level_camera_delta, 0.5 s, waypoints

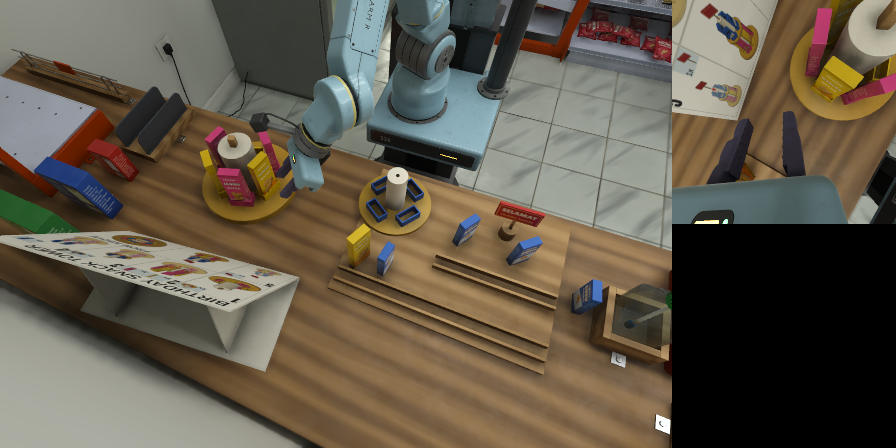R -142 587 433, -63 76 -14, -21 0 98, 36. Base. Camera 1604, -6 87 48, 100 7 0

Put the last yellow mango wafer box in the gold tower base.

R655510423501441497500
